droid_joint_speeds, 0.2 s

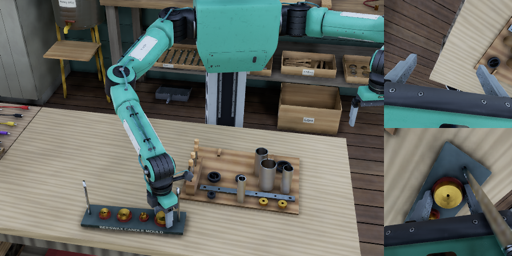R joints 83 32 -101 55 94 -75 -97, 757 -322 810, 0 0 -100, 86 50 0, 57. L joints 101 54 -92 91 97 -97 37, 622 356 1048, 0 0 -100, 0 -100 0, 110. Torso joints 601. Camera 1808 -307 1923, -81 6 -59, 8 100 -1

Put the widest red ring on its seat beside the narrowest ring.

[-0.01, -0.01, 0.00, -0.03, 0.00, -0.01, -0.01, 0.35, 0.00, 0.00, 0.00, -0.01, 0.00, 0.00, 0.00, 0.00, 0.000]
